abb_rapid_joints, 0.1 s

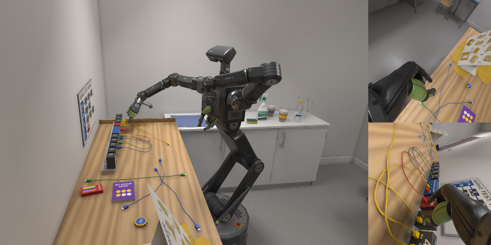R joints 92 76 -121 72 -10 43 42, 522 -472 95, 59 0 -81, 24 95 18, 14, tips 16 27 124, 15 68 125, 6 43 73, -10 40 65, -21 38 58. L joints -6 130 21 133 97 -88 -159, 371 368 330, 69 10 -71, 56 -70 44, 8, tips 14 -31 125, 16 -63 126, 7 -43 74, -10 -40 66, -22 -40 59. Torso joints 440. Base. Camera 964 1380 781, -41 -84 -35, -90 43 3
T_ROB_R: MoveAbsJ [92.4,76.2,-120.7,71.8,-9.9,43.2,42.1], vmax, fine, tool0;
T_ROB_R: g_MoveTo 13.5;
T_ROB_R: Set_thumb [15.5,26.9,123.9];
T_ROB_R: Set_index [15.4,67.7,125.4];
T_ROB_R: Set_middle [5.9,43.2,73.0];
T_ROB_R: Set_ring [-9.9,40.2,65.2];
T_ROB_R: Set_little [-21.2,38.3,57.8];
T_ROB_L: MoveAbsJ [-6.0,129.5,21.3,132.8,97.5,-87.7,-159.5], vmax, fine, tool0;
T_ROB_L: g_MoveTo 7.5;
T_ROB_L: Set_thumb [14.4,-30.7,124.7];
T_ROB_L: Set_index [15.7,-63.0,125.5];
T_ROB_L: Set_middle [6.6,-43.4,74.3];
T_ROB_L: Set_ring [-9.9,-40.4,66.2];
T_ROB_L: Set_little [-21.5,-39.6,59.3];
Set_torso [439.7];
Set_base [0.0,0.0,0.0];

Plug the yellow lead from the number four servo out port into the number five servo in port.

T_ROB_R: MoveAbsJ [91.1,76.4,-120.4,77.6,-6.5,38.5,48.6], vmax, fine, tool0;
T_ROB_R: g_MoveTo 13.8;
T_ROB_R: Set_thumb [15.9,27.2,123.9];
T_ROB_R: Set_index [14.9,67.7,125.4];
T_ROB_R: Set_middle [6.1,43.2,73.9];
T_ROB_R: Set_ring [-9.9,40.2,65.9];
T_ROB_R: Set_little [-20.7,38.2,58.0];
T_ROB_L: g_MoveTo 8.0;
T_ROB_L: Set_thumb [14.6,-30.7,124.7];
T_ROB_L: Set_index [16.0,-63.1,125.3];
T_ROB_L: Set_middle [6.6,-43.5,73.5];
T_ROB_L: Set_ring [-9.9,-40.5,65.9];
T_ROB_L: Set_little [-21.3,-39.6,59.4];
Set_base [0.1,0.0,0.0];
